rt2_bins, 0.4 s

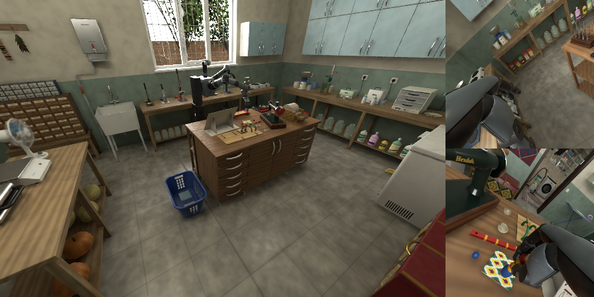R 369 -606 188, 0 -5 -100, -31 -95 4, 5, tips 17 36 122, 25 59 124, 6 56 124, -13 42 56. L 618 174 410, 0 0 -100, -100 0 0, 96, tips 17 13 122, 29 -106 123, 6 -107 125, -18 -107 121. Base. Camera -999 -2328 895, 41 74 -53, 87 -50 -2

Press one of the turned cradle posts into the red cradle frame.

0 181 182 133 126 127 162 255 128 128 128 128 128 128 128 128 128 128 128 128 128 128 128 128 128 128 0 128 128 128 128 128 128 128 128 128 128 128 128 128 128 128
